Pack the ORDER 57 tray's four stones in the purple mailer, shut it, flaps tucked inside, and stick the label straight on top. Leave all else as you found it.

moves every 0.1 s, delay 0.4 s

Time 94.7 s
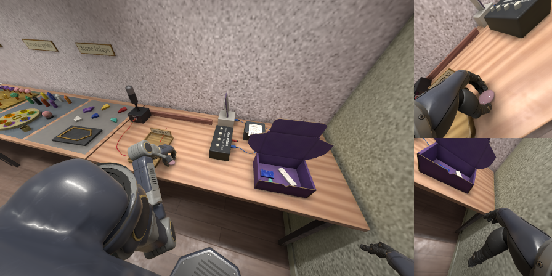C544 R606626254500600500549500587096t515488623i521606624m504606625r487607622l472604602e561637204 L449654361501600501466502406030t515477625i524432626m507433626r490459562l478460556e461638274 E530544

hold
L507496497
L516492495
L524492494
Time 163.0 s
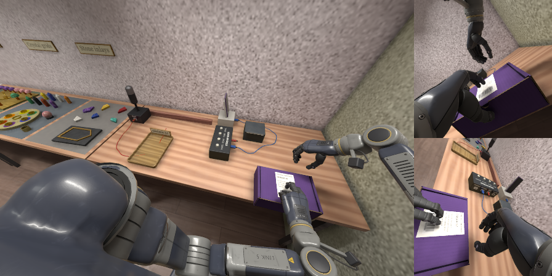C544 R598623338500600500428500569028t516524624i521567625m504566625r488566622l472590609e616583247 L579638307514582556481558420071t514497624i524411626m506411626r490460566l478461559e490632262 E530544

R495505512t500504500i500496500m500495500r500494500e493499513 L502500515t501498500
R496503506t500504500i500496500m500495500r500494499e496499508 L502499514
Rt500504500i500496500m500495500r500494499e498501504 L502499514
R499499499t500504500i500496500m500494500 L502499514
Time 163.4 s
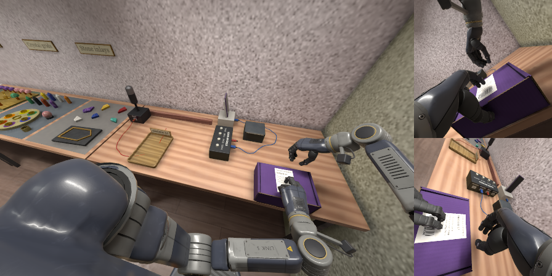C544 R596626344500600500428500569018t515528624i521562625m504560626r488558622l472590609e614582252 L580639313513582556481557420071t515496624i524411626m506411626r490460566l478461559e491632263 E530544

Rt500504500i500495500m500495500 L502499514t500498500
Rt500504500i500495500 L503499514
Rt500504500i500495500 L502499514
Rt500504500i500496500 L501500508
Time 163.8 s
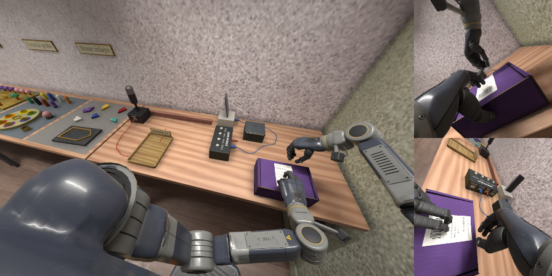C544 R595627345500600500428500569007t515533624i521557625m504554626r488551621l472590609e613583253 L582639320513582556481557420070t515496624i524411626m506411626r490460566l478461559e492631265 E530544

Rt500504500 L499500502
Rt500505500
Rt500501499i500498499
Rt500506498i499496499m500498499 L499499500
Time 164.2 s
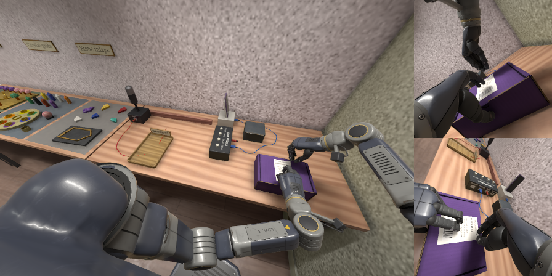C544 R595627345500600500428500569000t515538624i521552626m504551626r488551621l472590609e613583253 L583639325513582556481557420070t515496624i524411626m506411626r490460566l478461559e494630266 E530544

Rt501510496i499494497m500497498
Ri499494498
Rt501503499i500497499m500499500 L499498499
Rm500500501
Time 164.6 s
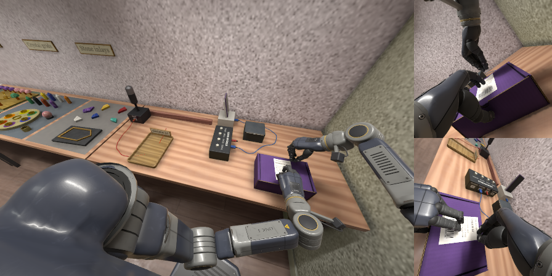C544 R595627345500600500428500569000t515540624i521551626m504550625r488551621l472590609e613583253 L583639325514582556481557420070t515495624i524411626m506411626r490460566l478461559e494630266 E530544

Rm501500500
Rm500500499
hold
R499503500 L497497495
R499510501 L495492487
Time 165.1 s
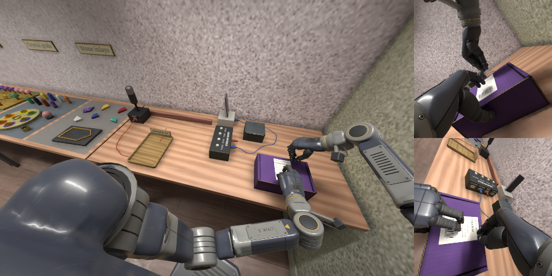C544 R595627345500600500428500569000t515541624i521551626m505550625r488551621l472590609e613583253 L583638325513582556481557420070t515495624i524411626m506411626r490460566l478461559e494630266 E530544

R499515501 L490487482t500501500
R499516501 L484482483
R499513501 L479480486
R499509500 L476479488
R499506500 L474479490
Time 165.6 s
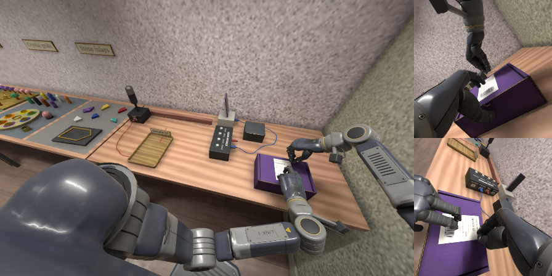C544 R596631346500600500428500569000t515541624i521551626m504550625r488551621l472590609e612584254 L581635320514582556481557420069t515495624i524411626m506411626r490460566l478461559e493631265 E530544

R499505499 L473479490
R499505499t501506498i499496498m500499500 L473479489
Rt501511496i499494497m500498499 L474479490
R499500500t502514495i499492497m500497499 L475479491
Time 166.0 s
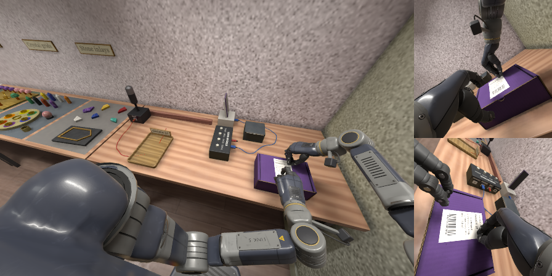C544 R596635346500600500428500569000t515541624i521551626m504550625r488551621l472590609e611587254 L571626315514582556481557420070t515496624i524411626m506411626r490460566l478461559e487633264 E530544

R499492500e502493500 L476480492
R493487501 L481486494
R483489503 L490493496
R475494505
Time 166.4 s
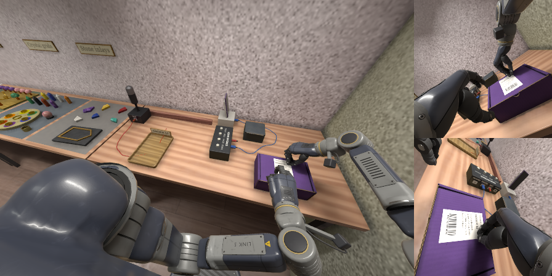C544 R596635347500600500428500569000t514542623i521551625m504549624r488551621l472590609e611587255 L561617310514582556481558420070t515496624i524411626m506411626r490460566l478461559e483635263 E530544

R474497506
R476501505
R481505504
R488507502t502508497i500493497m501498499
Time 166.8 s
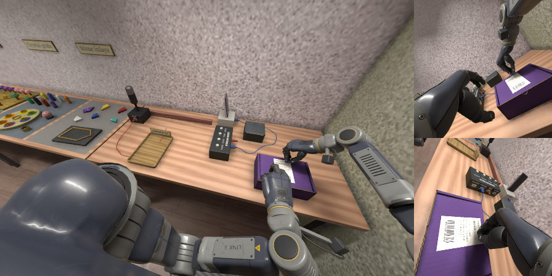C544 R590632348500600500428500569000t514543623i521551626m504549625r488551621l472590609e611585255 L556613308514582556481557420070t515496624i524411626m506411626r490460566l478461559e481635263 E530544

R494508500t501501500i500497499m501500500
R498507500i500498499
R499506500t500501499e500499500
R499505499e500500500
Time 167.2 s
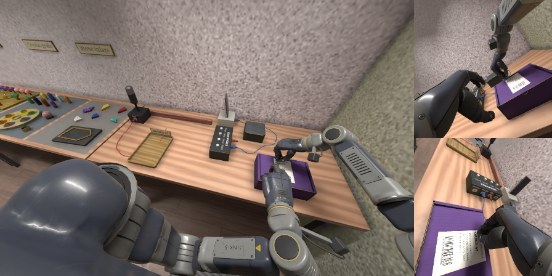C544 R582634350500600500428500569000t514543623i521551626m504549625r488551621l472590609e609586257 L556614308513582556481557420070t515496624i524411626m506411626r490460566l478461559e482635263 E530544

R500505499t501507497i500495498m500498499
Rt502513495i499493497m500497498
Ri499493497
Rt502513496i499493497m500498499
